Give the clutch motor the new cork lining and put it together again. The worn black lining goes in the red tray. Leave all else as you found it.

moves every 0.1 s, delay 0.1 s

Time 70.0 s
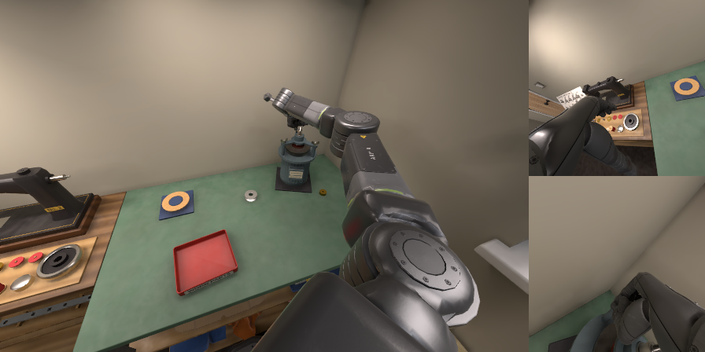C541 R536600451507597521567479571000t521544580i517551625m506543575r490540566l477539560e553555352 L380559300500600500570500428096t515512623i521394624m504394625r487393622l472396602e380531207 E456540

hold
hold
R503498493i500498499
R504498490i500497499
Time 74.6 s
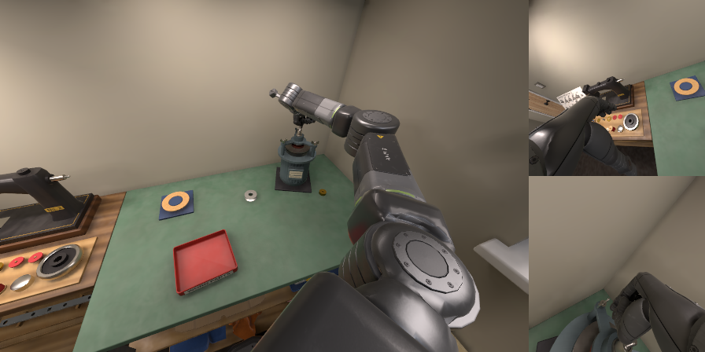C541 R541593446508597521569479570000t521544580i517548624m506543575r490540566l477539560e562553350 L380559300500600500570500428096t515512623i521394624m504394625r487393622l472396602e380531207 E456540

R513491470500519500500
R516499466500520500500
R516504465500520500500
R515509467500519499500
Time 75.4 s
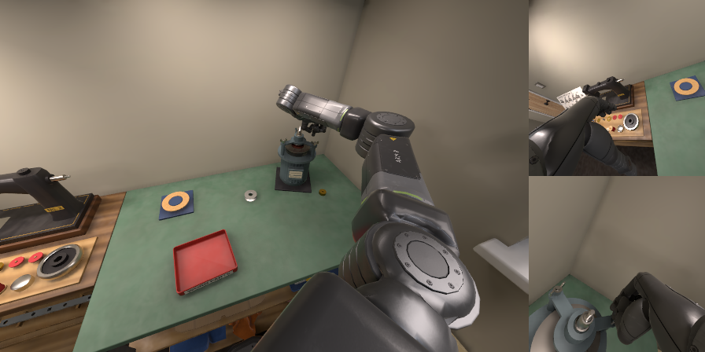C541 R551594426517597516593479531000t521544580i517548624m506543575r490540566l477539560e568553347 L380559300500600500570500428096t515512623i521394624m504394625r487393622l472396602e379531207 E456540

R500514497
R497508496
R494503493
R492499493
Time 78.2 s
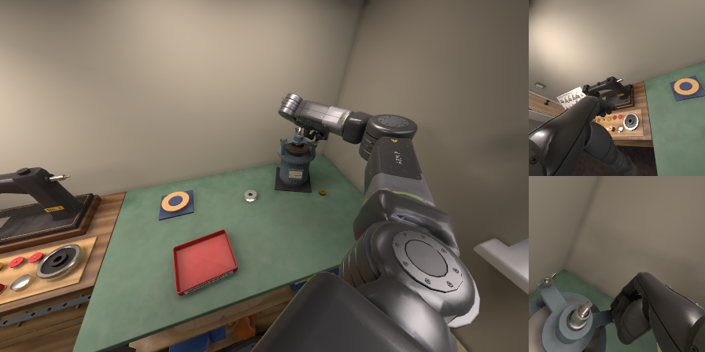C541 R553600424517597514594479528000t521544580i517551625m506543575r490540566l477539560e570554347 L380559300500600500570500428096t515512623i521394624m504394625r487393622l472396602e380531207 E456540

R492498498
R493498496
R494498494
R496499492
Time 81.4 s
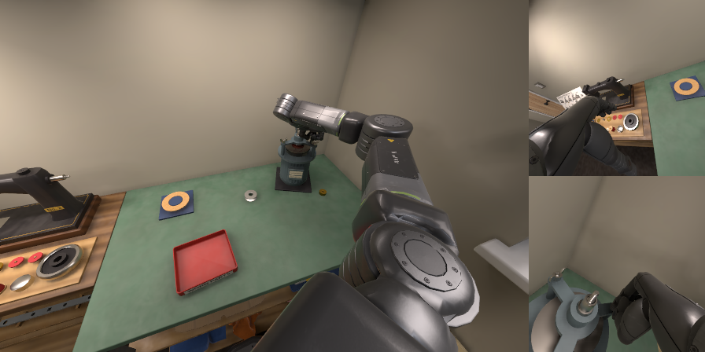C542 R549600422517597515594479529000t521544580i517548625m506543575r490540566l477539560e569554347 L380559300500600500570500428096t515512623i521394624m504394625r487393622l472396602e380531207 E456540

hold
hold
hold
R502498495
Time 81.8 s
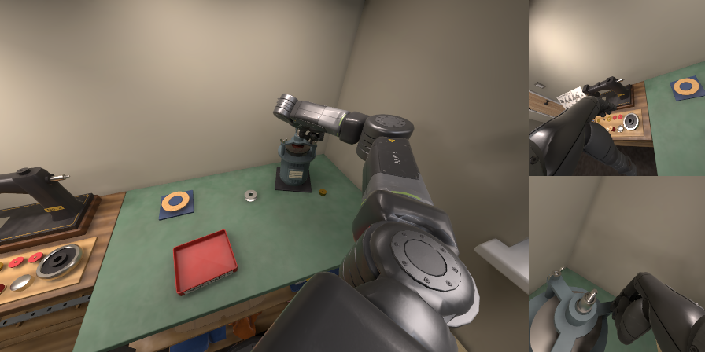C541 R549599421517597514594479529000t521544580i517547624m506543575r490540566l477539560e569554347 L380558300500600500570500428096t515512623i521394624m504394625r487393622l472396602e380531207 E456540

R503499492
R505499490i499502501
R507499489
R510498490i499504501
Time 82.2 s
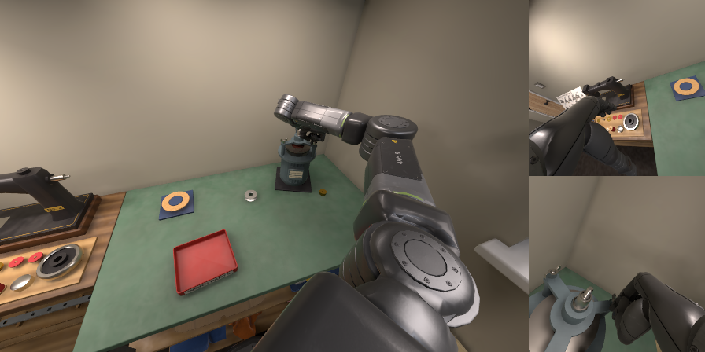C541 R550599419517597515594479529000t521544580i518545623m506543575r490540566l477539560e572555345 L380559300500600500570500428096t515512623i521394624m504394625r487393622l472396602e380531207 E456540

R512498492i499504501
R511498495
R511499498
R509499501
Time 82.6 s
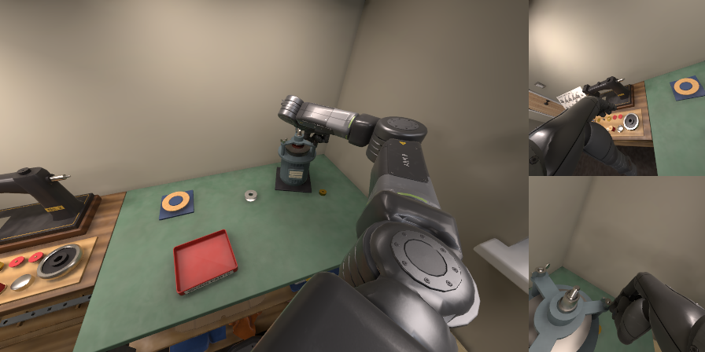C541 R554599417517597514594479528000t521544580i518544623m506543575r490540566l477539560e575555344 L380558300500600500570500428096t515512623i521394624m504394625r487393622l472396602e380531208 E456540

R508499503i498505502
R506499505i498506502
R503499506
R499498507i499504501
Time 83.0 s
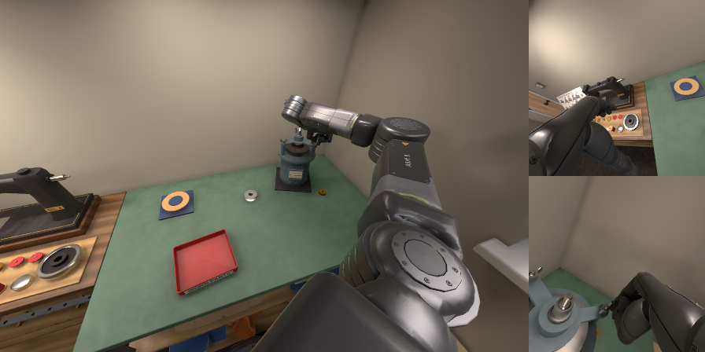C541 R556599419517597514594479528000t521544580i517547624m506543575r490540566l477539560e575555344 L380558300500600500570500428096t515512623i521394624m504394625r487393622l472396602e380531208 E456540

R496498508i499503501
R494498508
R493498508
R491498506i499501500
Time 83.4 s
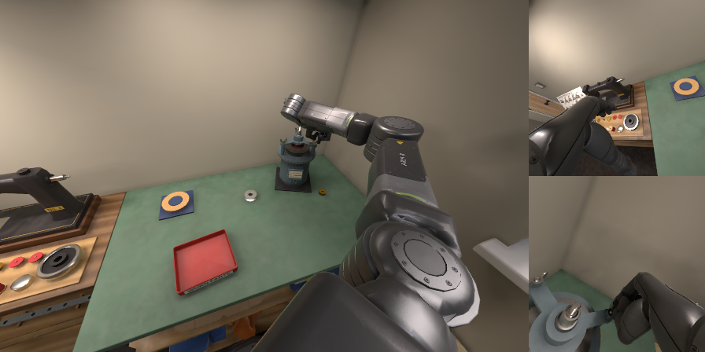C541 R555599422517597514594479528000t521544580i517552625m506543575r490540566l477539560e572555346 L380558300500600500570500428096t515512623i521394624m504394625r487393622l472396602e379531208 E456540

R491499504
R490499502i500498499
R490498500
R491498497i500495498
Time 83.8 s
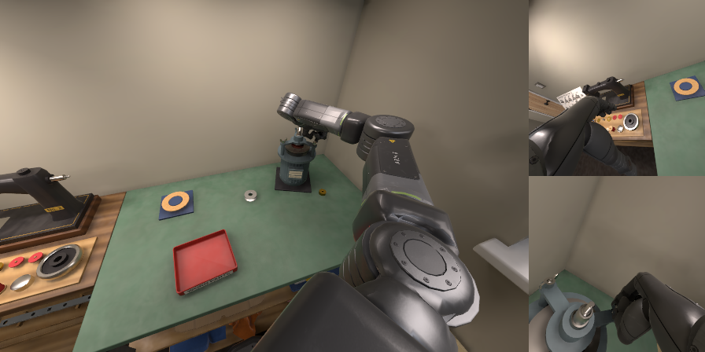C541 R552599424517597514594479528000t521544580i516555626m506543575r490540566l477539560e568555347 L380558300500600500570500428096t515512623i521394624m504394625r487393622l472396602e379531208 E456540

R492498495i501493498
R494498492i501491497e501497500
R495498490i501489497e504496498
R498498488i502488496
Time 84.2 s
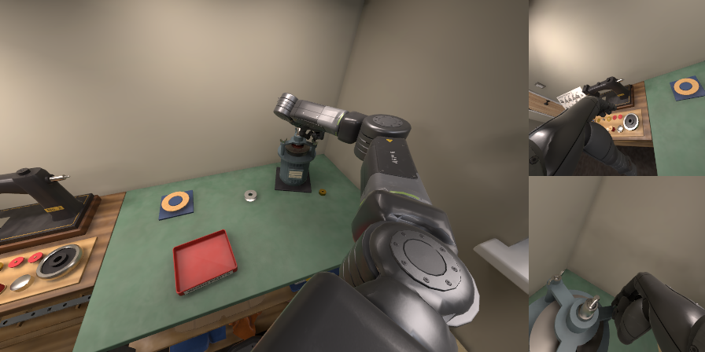C541 R549599423517597515594479528000t521544580i516555626m506543575r490540566l477539560e567555347 L380559300500600500570500428096t515512623i521394624m504394625r487393622l472396602e379531207 E456540

R502498485i502489496
R506497485500501500500i502489496
R507498488i501494498
R508499491i501496498
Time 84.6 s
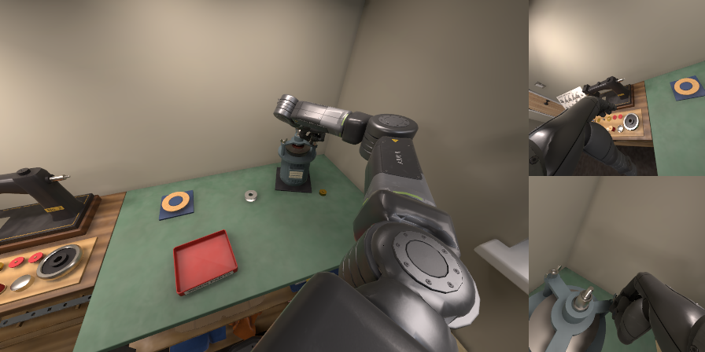C541 R550599419517597515594479528000t521544580i519540621m506543575r490540566l477539560e572554346 L380559300500600500570500428096t515512623i521394624m504394625r487393622l472396602e380531207 E456540

R509500493i501497498
R509499495
R508499496i499503501
R506499497i499504502
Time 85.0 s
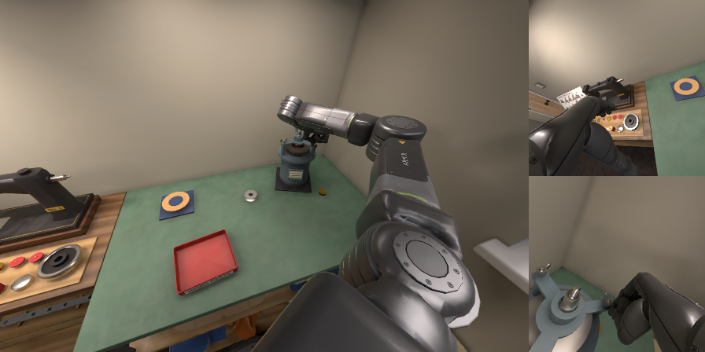C541 R553599417517597515594479528000t521544580i519536619m506543575r490540566l477539560e574554345 L380559300500600500570500428096t515512623i521394624m504394625r487393622l472396602e380531207 E456540

hold
hold
Ri499503502
Ri499504502
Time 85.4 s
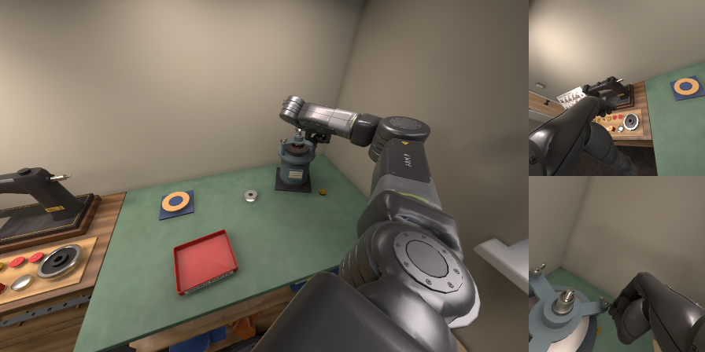C541 R554599417517597515594479528000t521544580i519537619m506543575r490540566l477539560e575554344 L380559300500600500570500428096t515512623i521394624m504394625r487393622l472396602e380531208 E456540

hold
hold
R504499501i498504502
R508499504
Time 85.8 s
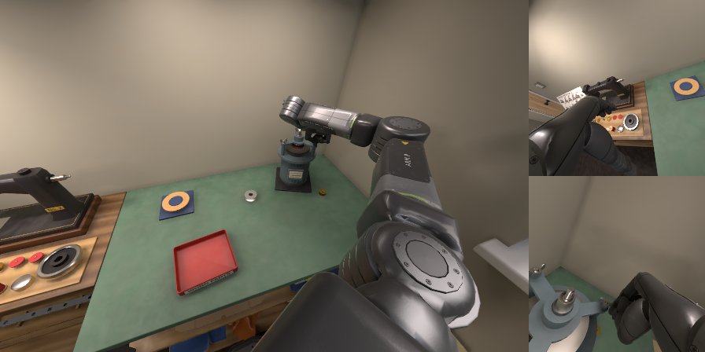C541 R554599417517597514594479528000t521544580i519538620m506543575r490540566l477539560e575554344 L380559300500600500570500428096t515512623i521394624m504394625r487393622l472396602e380531208 E456540

R508499506i498504502
R505499507i498504502
R501499508i498505502
R498498510
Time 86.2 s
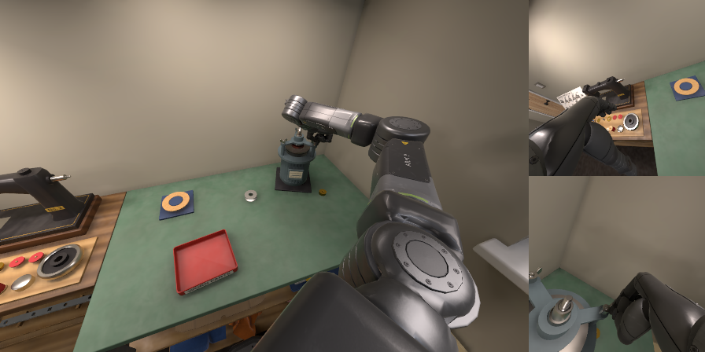C541 R556599419517597514594479528000t521544580i519540621m506543575r490540566l477539560e575554345 L380559300500600500570500428096t515512623i521394624m504394625r487393622l472396602e380531208 E456540

R495498510i498503501
R492498509
R489498508i499500500
R488498506i499498499
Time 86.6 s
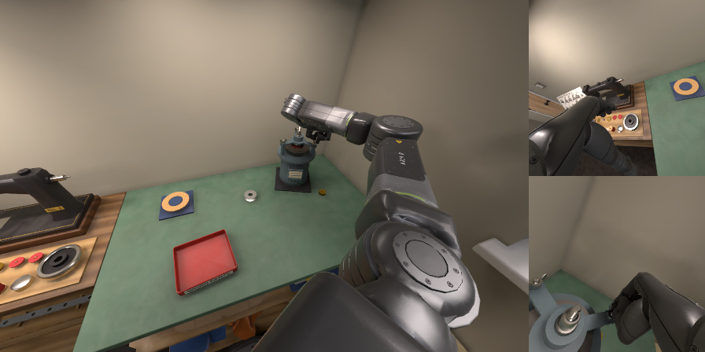C541 R555599422517597514594479528000t521544580i517547624m506543575r490540566l477539560e572554346 L380559300500600500570500428096t515512623i521394624m504394625r487393622l472396602e379531208 E456540

R488498504
R489498501
hold
Ri501493497
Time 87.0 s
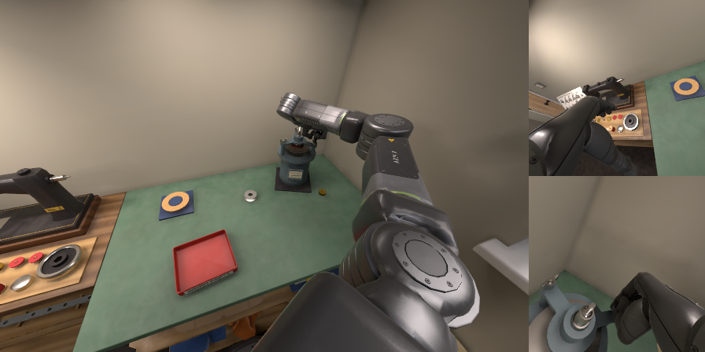C541 R552599424518597514594479528000t521544580i517549625m506543575r490540566l477539560e568554347 L380559300500600500570500428096t515512623i521394624m504394625r487393622l472396602e379531207 E456540

R497498499i501492497
hold
Ri500495498
Ri501493497
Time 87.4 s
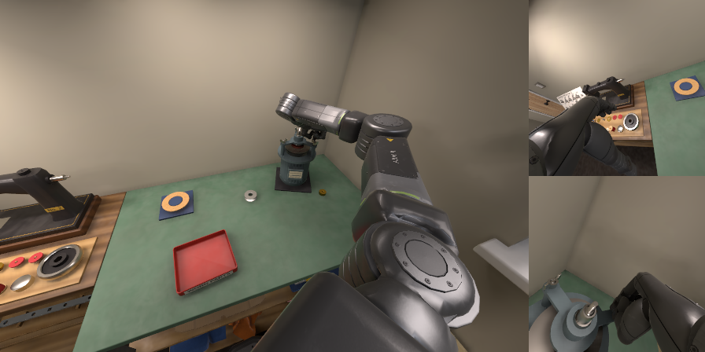C541 R552599424518597514594479528000t521544580i517546624m506543575r490540566l477539560e568554348 L380559300500600500570500428096t515512623i521394624m504394625r487393622l472396602e379531207 E456540

Ri501493497
Ri501493497
Ri501493497
hold
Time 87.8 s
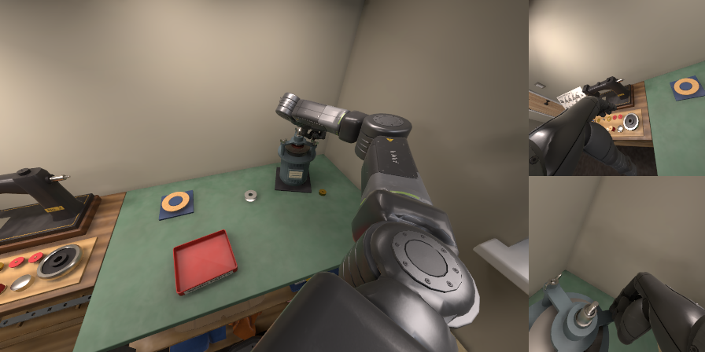C541 R552600424517597514594479528000t521544580i518543623m506543575r490540566l477539560e568554348 L380559300500600500570500428096t515512623i521394624m504394625r487393622l472396602e379531207 E456540

hold
Ri500497498
hold
Ri500498499
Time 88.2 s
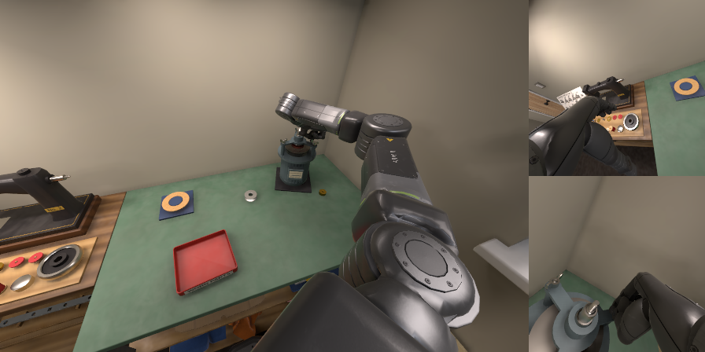C541 R551599424517597514594479528000t521544580i518541622m506543575r490540566l477539560e568554348 L380559300500600500570500428096t515512623i521394624m504394625r487393622l472396602e379531207 E456540

R499498497i500499500
R496498495
R493498493
R494499492i500499499
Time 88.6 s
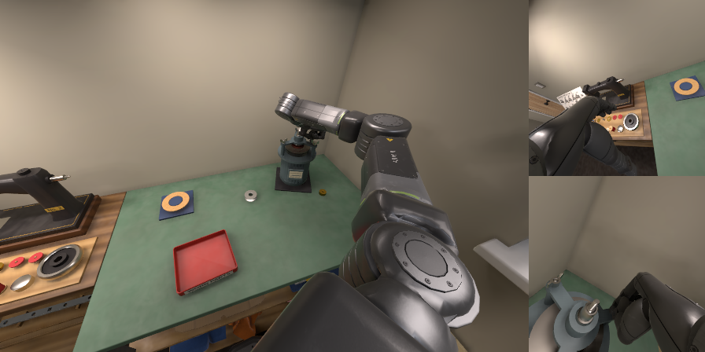C541 R550599424517597515594479528000t521544580i518542622m506543575r490540566l477539560e568554348 L380559300500600500570500428096t515512623i521394624m504394625r487393622l472396602e379531207 E456540

R496499491
R500498489i499500500
R503498489i499504502
R505498490i499505502
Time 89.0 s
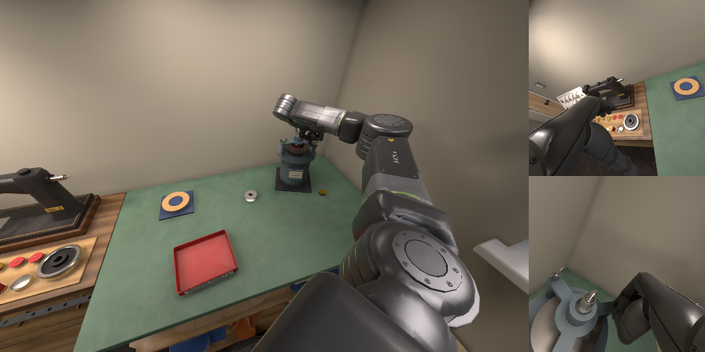C541 R549599421517597515594479528000t521544580i519540621m506543575r490540566l477539560e569554347 L380559300500600500570500428096t515512623i521394624m504394625r487393622l472396602e380531207 E456540

R506499491
R507499492i499504501
R509498493i500501501
R509498495i500502501
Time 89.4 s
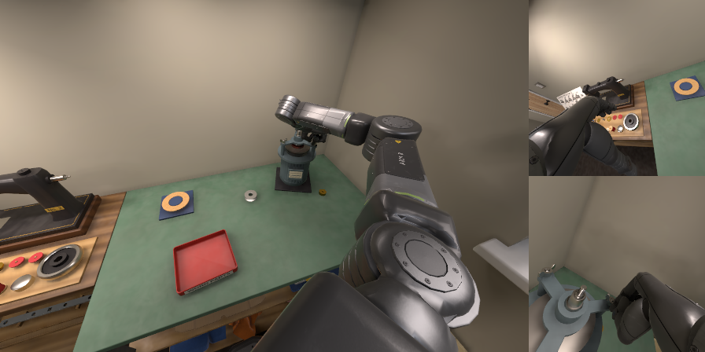C541 R552600418517597515594479528000t521544580i518546623m506543575r490540566l477539560e573555345 L380559300500600500570500428096t515512623i521394624m504394625r487393622l472396602e380531207 E456540

R508498496i500499500
Ri500501500
hold
Ri500502501
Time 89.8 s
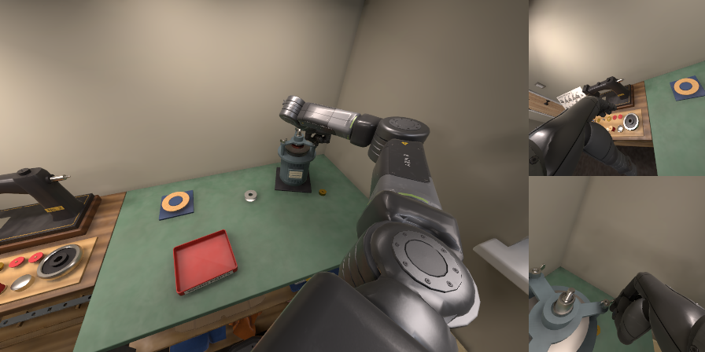C541 R554599417517597515594479528000t521544580i518546624m506543575r490540566l477539560e575555344 L380559300500600500570500428096t515512623i521394624m504394625r487393622l472396602e379531207 E456540

hold
hold
R499499498
R496498498
R495493497
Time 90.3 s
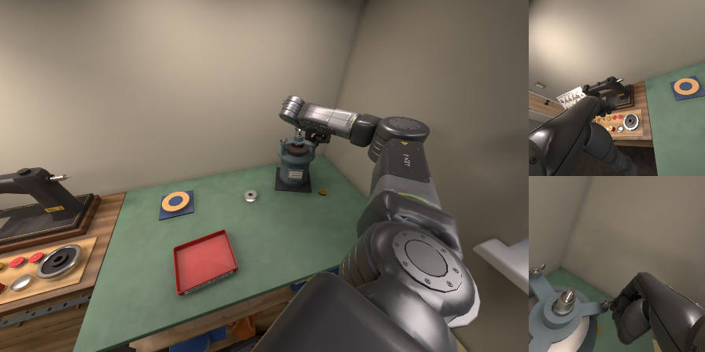C541 R554599417517597514594479528000t521544580i518547624m506543575r490540566l477539560e575555344 L380559300500600500570500428096t515512623i521394624m504394625r487393622l472396602e379531207 E456540

R497484498
R499478498500498500500
R500478498499496501500
R501483499498491501500
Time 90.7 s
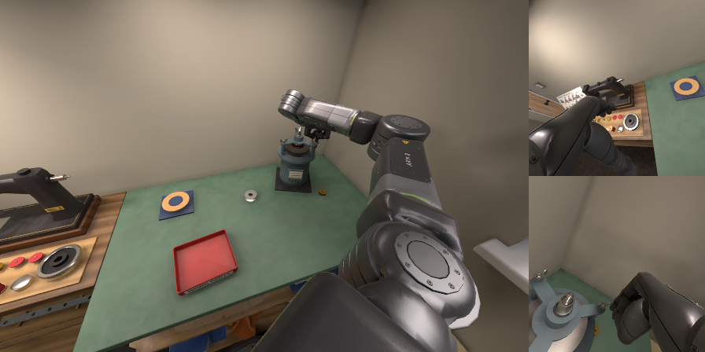C541 R553594416517597515593479530000t521544580i518547624m506543575r490540566l477539560e575554344 L380559300500600500570500428096t515512623i521394624m504394625r487393622l472396602e380531207 E456540

R501488501496486502500
R501491502495483503500
R501492504495482503500
R501494505495482503500
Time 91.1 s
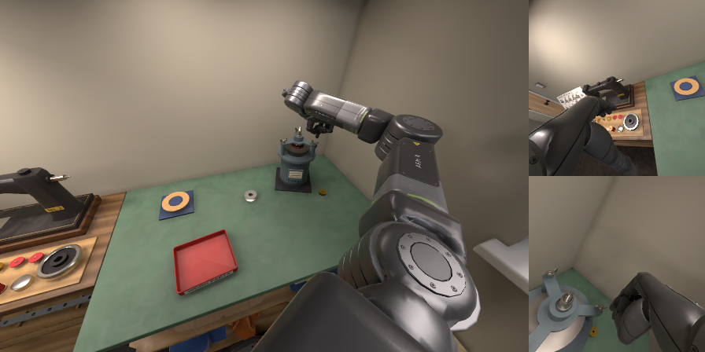C541 R553590417511599512587485548000t521544580i518547624m506543575r490540566l477539560e578553342 L380559300500600500570500428096t515512623i521394624m504394625r487393622l472396602e379531207 E456540

R501496506495481503500
R501498506495481503500
R501499506495481503500
R501501505496483503500
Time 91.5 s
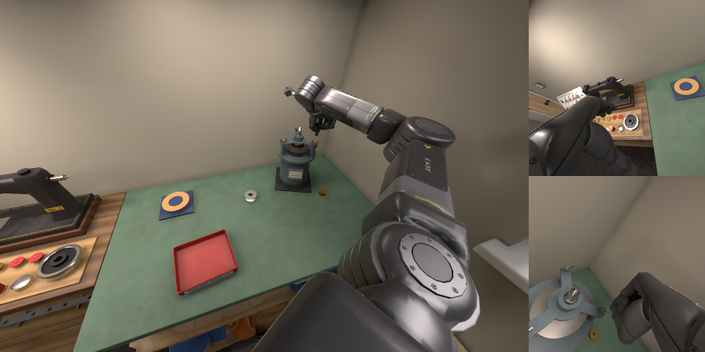C541 R553589420505600505570493572000t521544580i518547624m506543575r490540566l477539560e583553339 L380559300500600500570500428096t515512623i521394624m504394625r487393622l472396602e379531207 E456540

R500503503496484503500
R500504501496487503500
R501503500497490502500
R500501499499494501500
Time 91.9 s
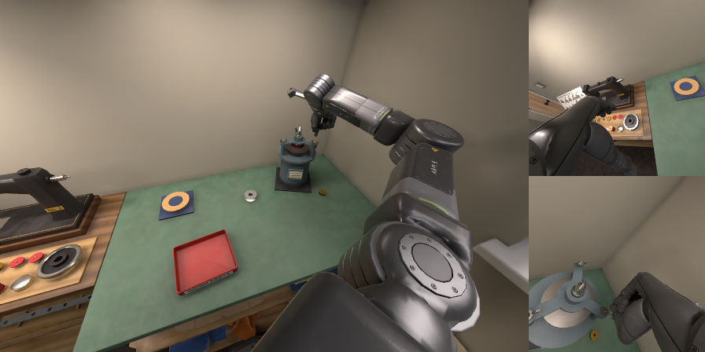C541 R553591422501600501556499583000t521544580i518547624m506543575r490540566l477539560e585554338 L380559300500600500570500428096t515512623i521394624m504394625r487393622l472396602e379531207 E456540

hold
hold
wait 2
Rt500500503i499505501m500500501
Rt498497520i499520504m500502513
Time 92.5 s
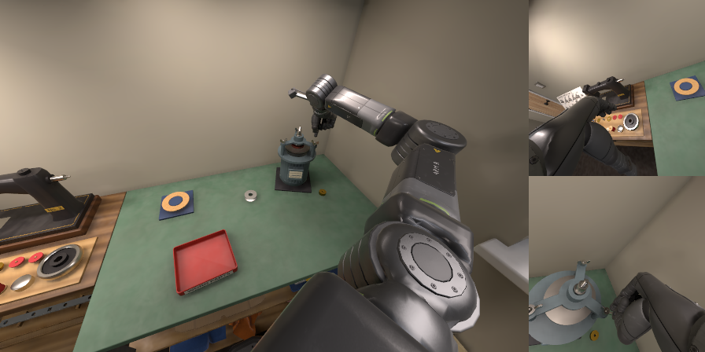C541 R553591422500600500553500585000t521544580i518547624m506543575r490540566l477539560e586554337 L380559300500600500570500428096t515512623i521394624m504394625r487393622l472396602e379531207 E456540

Rt496478539i501540504m499515535l501500500
Rt495455540i502548501m499545547
Rt496451525i505540498m501554536
Rt497462506i506526495m502543516
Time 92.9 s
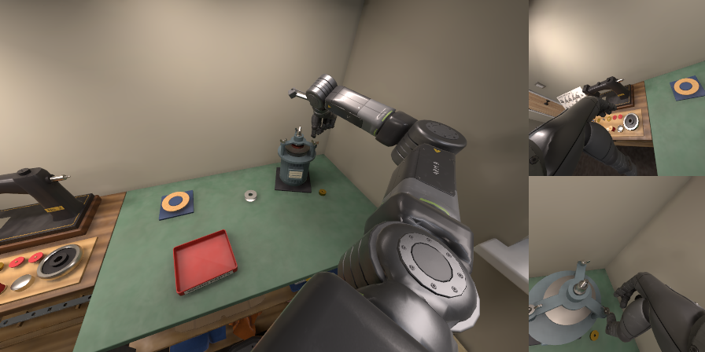C541 R553591422500600500553500585047t517516623i518587629m505568618r490540566l478539560e586554337 L380559300500600500570500428096t515512623i521394624m504394625r487393622l472396602e379531207 E456540

Rt499481498m501526502
Rl501501500
Rm500507500
Rt500501500i500502500m500499500
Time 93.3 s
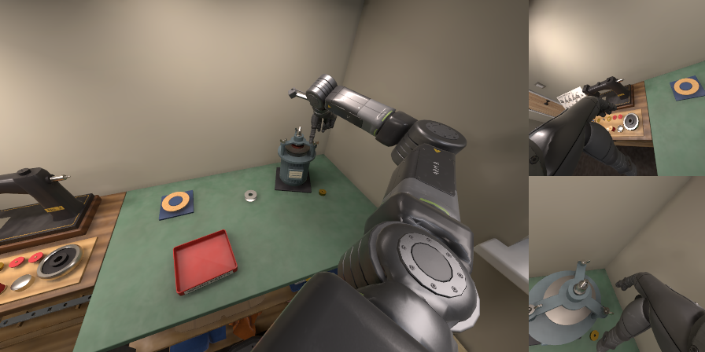C541 R553591422500600500553500585096t515488623i523602625m506605625r490540566l478539560e586554337 L380559300500600500570500428096t515512623i521394624m504394625r487393622l472396602e379531207 E456540

R500501499t500506501i500496500m500493500
R500504499500501500500t500512501i500490500m500488500
R500508499t500515501i500488500m500488500
R500511498500502500500t500513500i500489500m500488500
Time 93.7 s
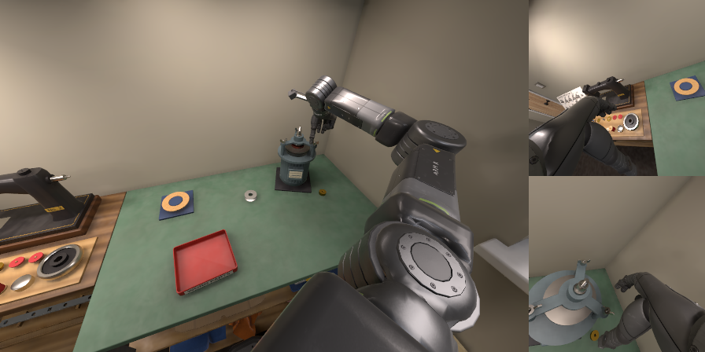C541 R553593422500600500554500584080t515499624i523593626m506595625r490540566l479539560e586554337 L380559300500600500570500428096t515512623i521394624m504394625r487393622l472396602e379531207 E456540

R500512498t500512500i500489500m500488500
R500511498500502500500t500513500i500488500m500488500
R500509499t500513500i500489500m500488500
R500506499t500511500i500488500m500488500
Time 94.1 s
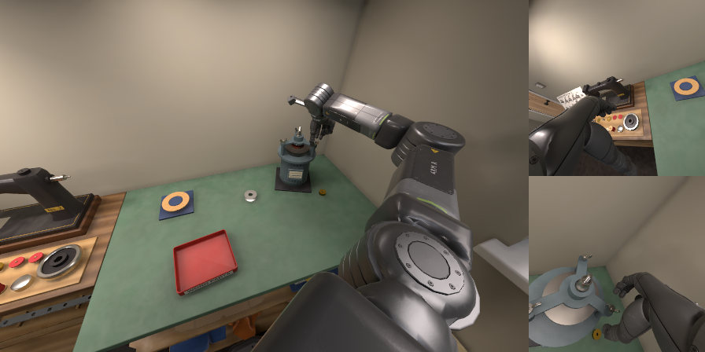C541 R553598422500600500556500583054t515512624i523581626m506582625r490540566l479539560e586555337 L380559300500600500570500428096t515512623i521394624m504394625r487393622l472396602e379531207 E456540

R500503499t500509500i500488500m500488500
Rt500508500i500494500m500495500
Rt500502500i500495500m500495500
Rt500503500
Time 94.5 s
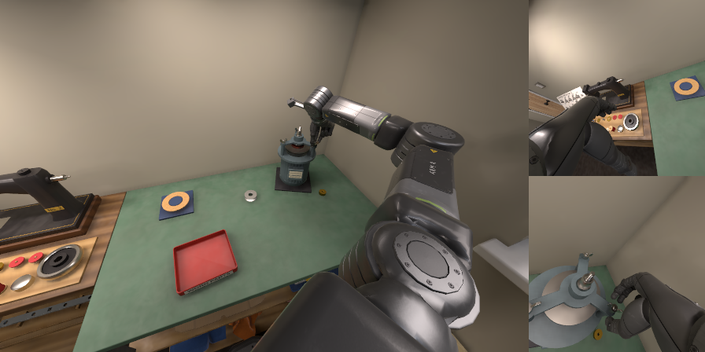C541 R553599422500600500556500583031t515524624i523569626m506570625r490540566l479539560e586555337 L380559300500600500570500428096t515512623i521394624m504394625r487393622l472396602e379531207 E456540

Rm500498499
Ri500497500m500497500
Rt500505500i500494500m500495500
Rt500505500
Rt500505500i500494500m500495500
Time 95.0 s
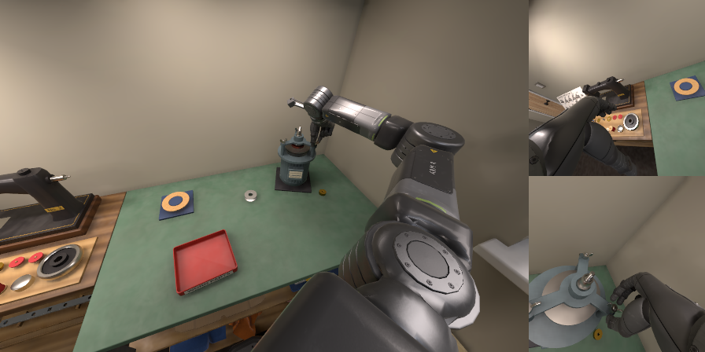C541 R553599422500600500556500583022t515527625i523564626m506565625r490540566l479539560e586555337 L380559300500600500570500428096t515512623i521394624m504394625r487393622l472396602e379531207 E456540

Rt500505500i500494500m500495500
Rt500505500i500494500m500495500
Rt500505500i500494500m500495500
Rt499500500i500493500m500495500
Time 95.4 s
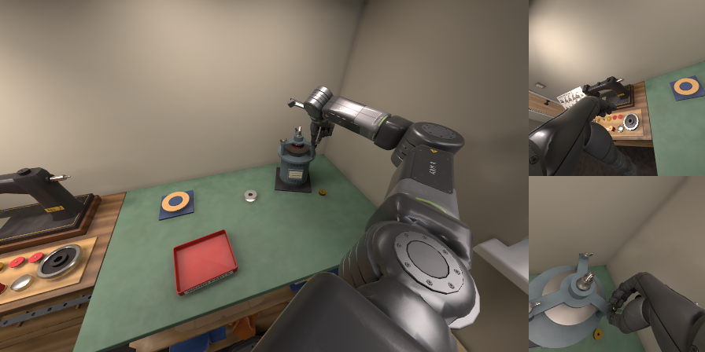C541 R553599422500600500556500583011t515532625i524557626m506559625r490540566l479539560e586555337 L380559300500600500570500428096t515512623i521394624m504394625r487393622l472396602e379531207 E456540

Ri500499499m500495500
Rm500494500
Rt501506499i499494498m500499499
Rt501511497i499491498m500498498r500500498l500500498
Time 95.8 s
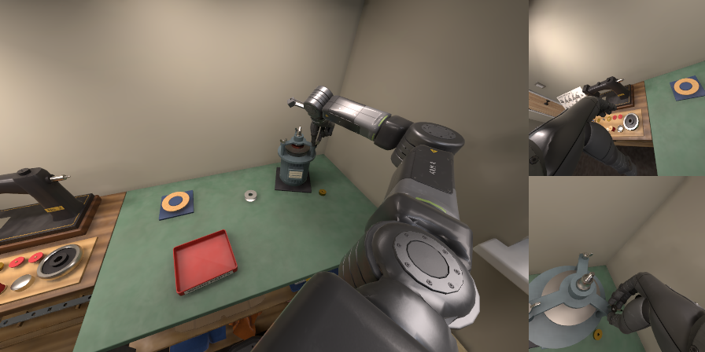C541 R553599422500600500556500583009t514531625i524556626m506554626r490540566l479539560e586555337 L380559300500600500570500428096t515512623i521394624m504394625r487393622l472396602e379531207 E456540

Rt501513496i499490498m500498497r500500497
Ri498492498m500496498l501500497
Rt502511497m500495498r500500497
R500497498r500500497l501501497
